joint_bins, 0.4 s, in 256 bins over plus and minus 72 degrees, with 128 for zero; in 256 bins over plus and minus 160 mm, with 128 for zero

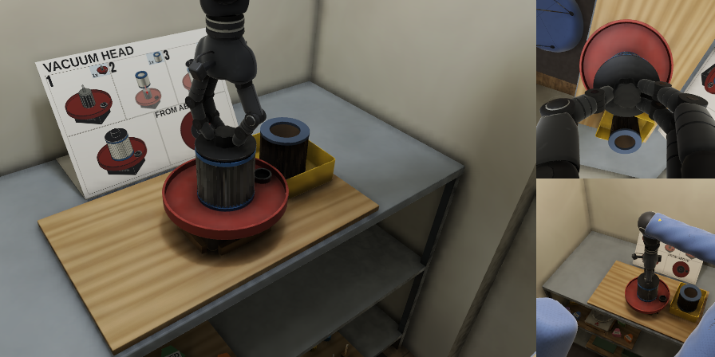R joints 114 21 -106 101 -79 21 150, 743 -11 235, 0 0 -100, 94 33 0, 32, tips 0 -28 175, 15 27 177, -15 27 177. Torso joints 616. Base. Camera 116 386 679, 63 -50 -59, -59 -80 5

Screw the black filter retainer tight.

132 127 122 129 133 131 128 33 128 106 137 128 146 134 128 145 134 128 128 128 128
